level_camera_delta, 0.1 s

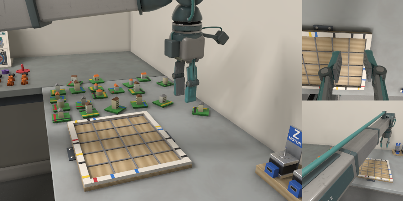R 84 234 627, 4 100 2, 44 0 -90, 36. Base. Camera 404, 1 38 93, 100 -2 0

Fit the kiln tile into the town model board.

R495509576501497498500 B500500500
